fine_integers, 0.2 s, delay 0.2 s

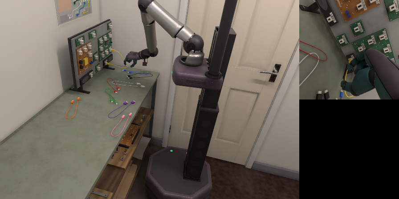R 493 -256 991, 36 -39 -85, 93 16 33, 17, tips 15 24 125, 15 69 125, 6 43 74, -10 40 66, -22 39 60. Base. Camera 144 1252 1667, 9 -84 -53, -99 -15 7
49277,-25558,99094,17414,19070,-593,1722,1479,2408,12461,1515,6912,12515,597,4347,7395,-990,3991,6588,-2151,3875,5961,0,0,0

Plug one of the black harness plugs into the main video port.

49047,-27711,97265,21574,17207,-185,1737,1498,2446,12458,1494,6933,12512,585,4301,7360,-994,3984,6586,-2128,3872,5961,-3,-2,0
